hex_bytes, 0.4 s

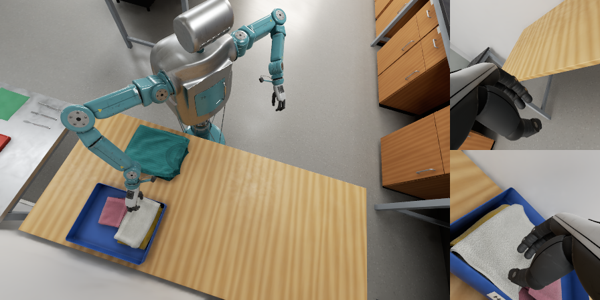R -369 978 79, -2 100 -8, -28 -8 -96, 29, tips 15 25 124, 21 69 125, 4 69 125. L 381 895 644, 7 98 -16, -42 18 89, 28, tips 15 -25 124, 21 -69 125, 4 -69 125. Base. Camera 1887, 7 93 36, 100 -7 0

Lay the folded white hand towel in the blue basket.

82879669586981479DB3B800800800800800800800800800800800800800800800B3B800800800800800800800800800800800800
